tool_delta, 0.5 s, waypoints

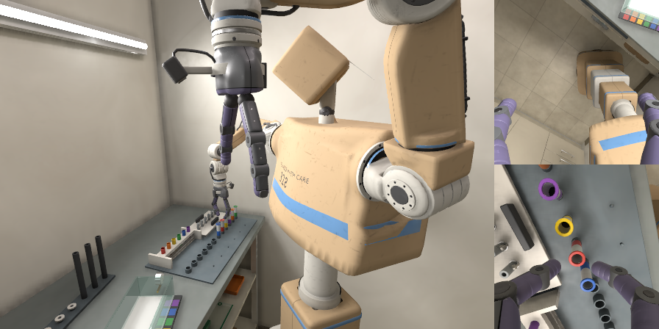R -129 539 1132, 1 100 -1, 74 -1 -68, 32, tips 0 -25 146, 0 24 146. L -11 92 337, 0 100 0, -33 0 94, 126, tips 0 75 146, 0 -74 147. Base. Camera 646, 0 25 97, 100 1 0

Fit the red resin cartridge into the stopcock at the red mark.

R499500526500500499494t500505500i500496501 L500500500 B500500500
